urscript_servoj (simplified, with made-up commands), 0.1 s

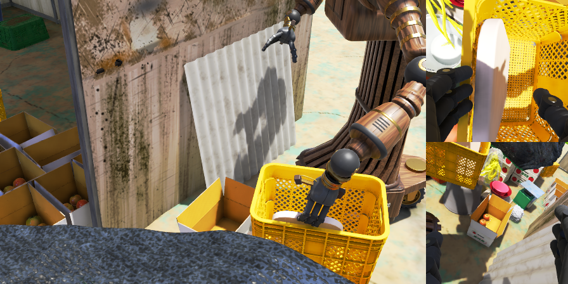R joints -52 64 115 -36 34 123, 294 -259 741, 38 83 -41, 89 -19 42, 126, tips 0 -75 145, 23 74 147, 0 74 147, -23 74 147. L joints -16 60 61 95 -57 34, 358 656 611, 26 -25 -93, -29 -94 18, 72, tips 0 53 145, 23 -37 147, 0 -37 147, -23 -37 147. Torso joints 667. Camera 681 1656 1539, -3 -83 -55, -100 5 -2
right: servoj([-0.9005, 1.1159, 2.0124, -0.6273, 0.5962, 2.1488])
right: rq_move(0)
right: set_thumb([0.000, -0.075, 0.145])
right: set_index([0.023, 0.074, 0.147])
right: set_middle([0.000, 0.074, 0.147])
right: set_ring([-0.023, 0.074, 0.147])
left: servoj([-0.2782, 1.0482, 1.0630, 1.6664, -1.0033, 0.5869])
left: rq_move(109)
left: set_thumb([0.000, 0.053, 0.145])
left: set_index([0.023, -0.037, 0.147])
left: set_middle([0.000, -0.037, 0.147])
left: set_ring([-0.023, -0.037, 0.147])
set_torso([0.667])

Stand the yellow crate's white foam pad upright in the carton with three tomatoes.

left: servoj([-0.3305, 1.0581, 1.1221, 1.6785, -0.9645, 0.6220])
left: rq_move(118)
left: set_index([0.023, -0.032, 0.147])
left: set_middle([0.000, -0.032, 0.147])
left: set_ring([-0.023, -0.032, 0.147])
